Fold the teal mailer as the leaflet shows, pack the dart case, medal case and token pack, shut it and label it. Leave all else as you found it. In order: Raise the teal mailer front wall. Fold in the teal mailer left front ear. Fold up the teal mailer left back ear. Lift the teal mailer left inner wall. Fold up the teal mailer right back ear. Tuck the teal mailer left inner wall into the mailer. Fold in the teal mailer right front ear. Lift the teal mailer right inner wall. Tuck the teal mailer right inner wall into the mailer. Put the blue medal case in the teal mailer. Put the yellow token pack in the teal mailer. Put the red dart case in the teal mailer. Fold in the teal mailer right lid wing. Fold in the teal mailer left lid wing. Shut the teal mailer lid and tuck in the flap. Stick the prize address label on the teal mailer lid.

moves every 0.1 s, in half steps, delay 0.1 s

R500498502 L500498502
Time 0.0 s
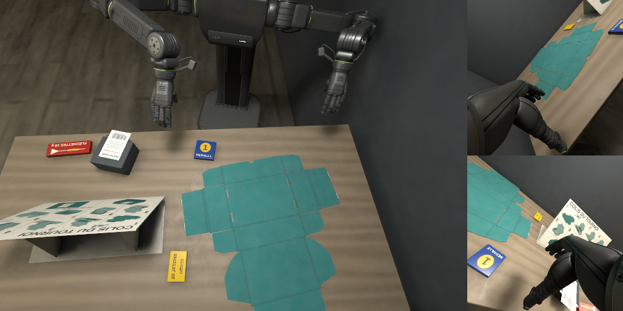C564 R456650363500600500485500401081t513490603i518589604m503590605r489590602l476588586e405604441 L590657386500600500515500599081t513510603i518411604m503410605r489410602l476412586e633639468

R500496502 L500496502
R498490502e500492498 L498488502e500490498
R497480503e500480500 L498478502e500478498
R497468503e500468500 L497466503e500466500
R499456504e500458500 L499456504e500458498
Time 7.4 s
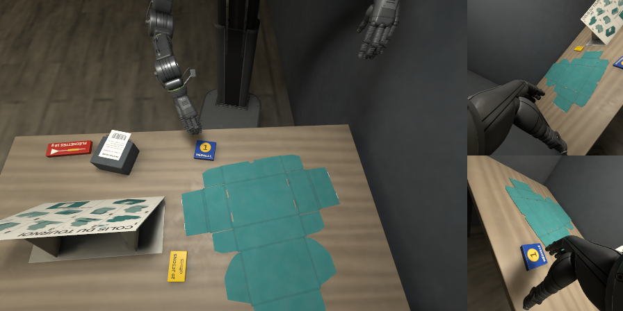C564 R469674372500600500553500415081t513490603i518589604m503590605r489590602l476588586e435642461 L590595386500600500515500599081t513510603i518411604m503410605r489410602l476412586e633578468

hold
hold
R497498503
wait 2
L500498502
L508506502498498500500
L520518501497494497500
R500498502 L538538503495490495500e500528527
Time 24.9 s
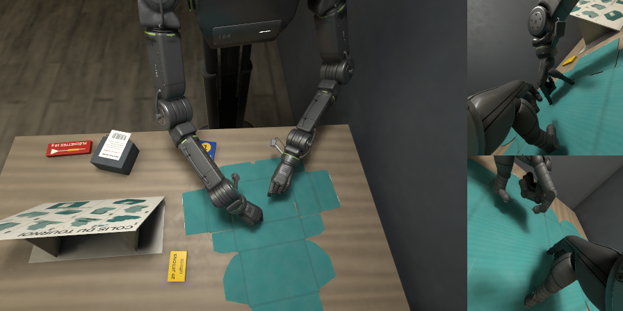C564 R524699291500600500593500463056t512492604i511584605m505537561r492534554l482533549e460639356 L543692309481591464543540581031t512491591i513430591m505463563r492466556l482467550e600638403

Ri502499501
R494516507t501504501 L500502500502502498500
Ri502500500
Rt501503501m500500501r500500501
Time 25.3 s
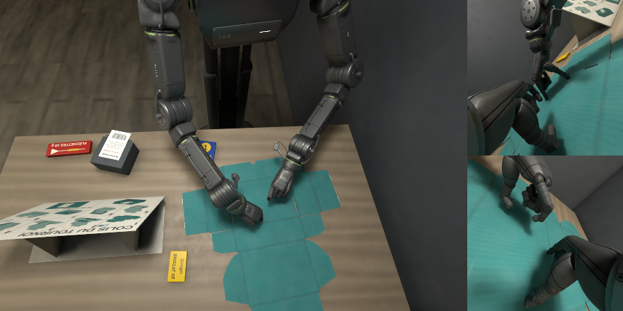C564 R524699291500600500593500463056t512492604i511584605m505537559r492534553l483533548e460639356 L543693309481593468546537580031t512491591i513430591m505463563r492466556l482467550e601636399

Ri502500500l500500501
hold
Rt501502501m500500501
hold
Rr500500501 L496500501
Rt501504501i502499501
Rt501506501i502497501m500500499r500500499
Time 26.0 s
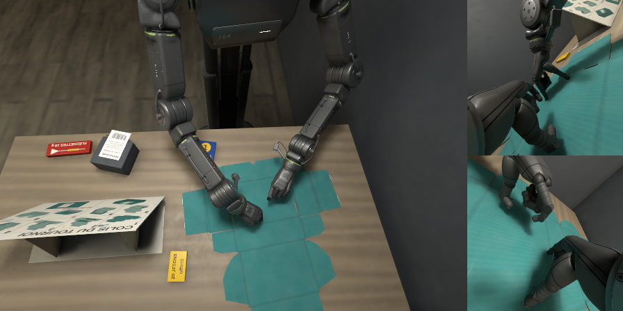C564 R524699291500600500593500463056t512492604i511584605m505537561r492534554l482533549e460639356 L543693309481593468546537580031t512491591i513430591m505463563r492466556l482467550e601636399

Rm500500498l500500499
Rt501505501i502497501r499500498
Rt501504501i502497501 L500500500
Rt501503501i502498501
Rm500500501r500500501
Rt501502501i502499501l500500501
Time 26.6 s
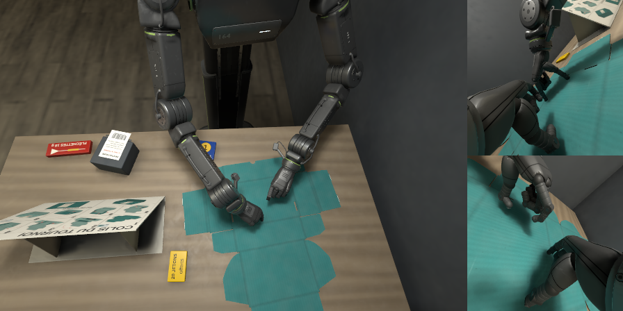C564 R524699291500600500593500463056t512492604i511585605m505537559r491534553l482533548e460639356 L543693309481593468546537580031t512491591i513430591m505463563r492466556l482467550e601636399

Rm500500502
Rr500500501 L499496504500502500500
L494478517498510502500
L490458533498518502500
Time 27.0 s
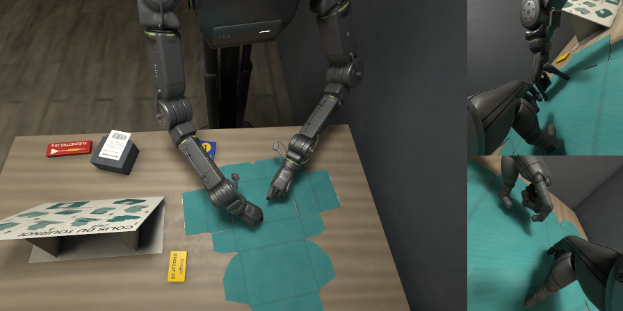C564 R524699291500600500593500463056t512492604i511585605m505537561r492534554l482533549e460639356 L542691310480592467548538579031t512491591i513430591m505463563r492466556l482467550e602635400

Rt501503501i502498501 L486442544497522503500
Rt501504501m500500499 L487438548500520502500
Ri502497501r500500499 L498436547503508503500
Rt501505501i502496501m500500498l501500499 L511440543509494506500
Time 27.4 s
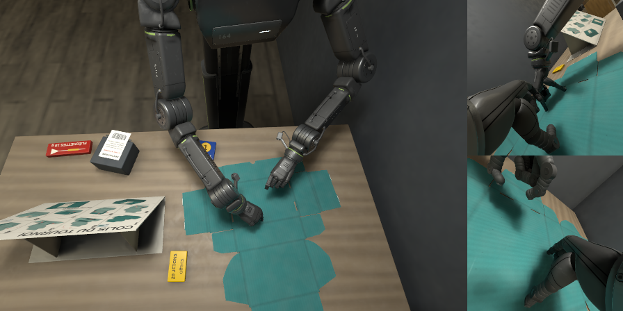C564 R524699291500600500593500463056t512492604i511585605m505537560r492534554l482533549e460639356 L541682317477592469555539574031t512491591i513430591m505463563r492466556l482467550e611630401

Ri502497501r500500498 L528458549514480511500
Rt501504501i502497501r500500499 L538480556516470518500
Rt501503501i502498501 L545496562518466521500
Rm500500501r500500501 L549500565517464522500
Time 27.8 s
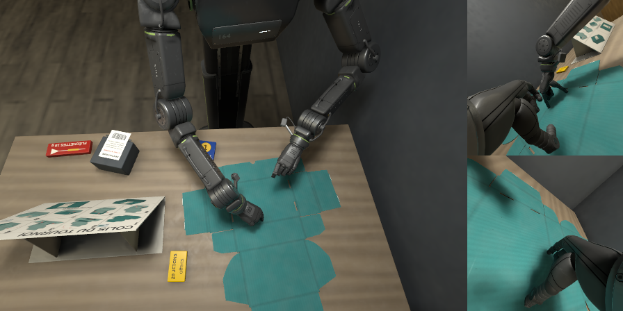C564 R524699291500600500593500463056t512492604i511586605m505537559r492534552l482533548e460639356 L546677327472592473540536584031t512491591i513430591m505463563r492466556l482467550e614630414

Rl500500501 L549502565518464521500e507498594
Rt501502501i502499501 L548502566516462520500e505494594
Rm500500501r500500501 L548504566516462520500e502490591
L548504566516462520500e497486592
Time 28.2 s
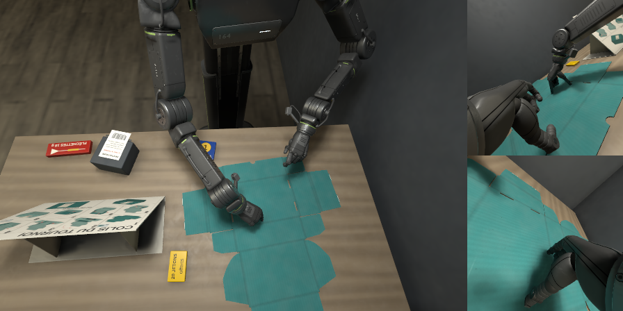C564 R524699291500600500593500463056t512492604i511585605m505537560r492534553l482533549e460639356 L555677338466591476515531594031t512491591i513430591m505463563r492466556l482467550e616629430

Rt501504501i502497501m500500501 L547502564518464521500e494482589
Rt501506502i502495502m500500499r500500499l500500499 L547502564518464521500e493478587
Ri502496502r500500498 L546502566518464521500
Rt501505501i502497501m500500498 L545504564516466520500
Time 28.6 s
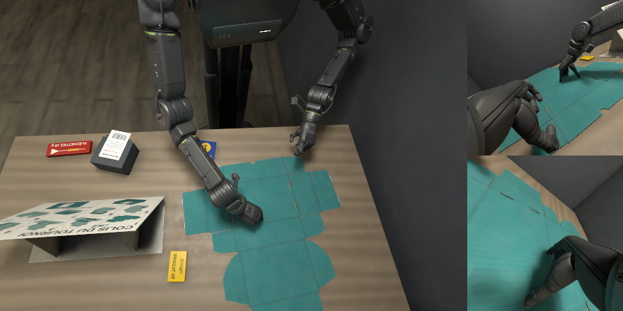C564 R524699291500600500593500463056t511492604i511585605m505537559r492534553l482533548e460639356 L564677351459588477488520597031t512491591i513430591m505463563r492466556l482467550e615625446

Rt501507502i502495502l500500499 L531502544511476515500
Rt501508502i502494502m500500498r500501498l500501498 L515502522505486507500
Rt502506502i502496502
Rt502504501i502497501
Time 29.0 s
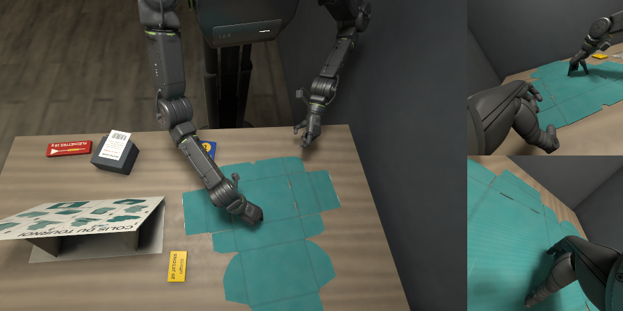C564 R524699291500600500593500463055t511493604i511584605m505537557r492535551l482534546e460639356 L567677356457587476479516596031t512491591i513430591m505463563r492466556l482467550e613622453

Rr500500501l501500500
Rt501506502i502496502r500500501
Ri502497501
Rt501504501i502498501m500500501 L493486496500502498500
Rt501504501i502497501l500500501 L485460493499504494500
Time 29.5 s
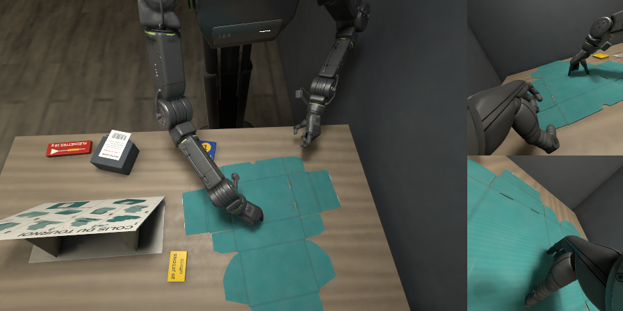C564 R524699291500600500593500463056t511493604i511585605m505537558r492535551l482534546e460639356 L567676355457587476480516597031t512491591i513430591m505463563r492466556l482467550e613623453

Ri502497501 L469450483497508485500
Rt501503501i502498501m500500501r500500501 L450464474495514476500
L434484466495518468500
Ri502499501m500500502r500499501l500499501 L425496462494520464500
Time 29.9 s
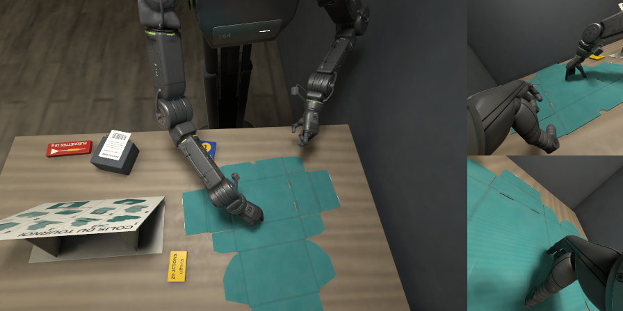C564 R524699291500600500593500463056t511492604i511585605m505537559r492535552l482534547e460639356 L560671352466591477488520597031t512491591i513430591m505463563r492466556l482467550e612627448

Rt502502501r500499501 L423500460494520464500
Rt502503501i502498501 L423502460492520463500
Rt501504501i502497501 L426508463492522463500
Rt501507502i502494502m500500499r500501499l500501499 L431514468492522463500
